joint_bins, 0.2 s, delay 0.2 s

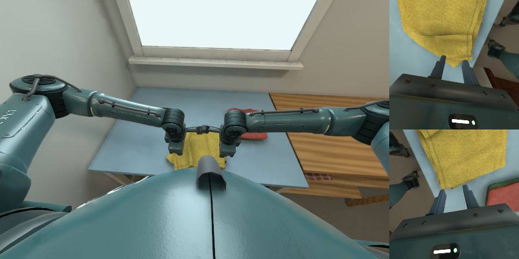R joints 78 32 -103 114 64 -76 -3, 386 -85 126, 14 1 -99, 99 1 14, 41. L joints 81 32 -108 115 65 -73 -1, 381 93 123, 13 1 -99, -99 0 -13, 39. Torso joints 495. Base. Head 5 52. Camera 104 7 616, 61 5 -79, 9 -100 0

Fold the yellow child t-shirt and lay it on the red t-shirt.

121 130 118 145 92 121 151 95 121 128 118 146 92 117 154 104 127 128 128 128 128 128
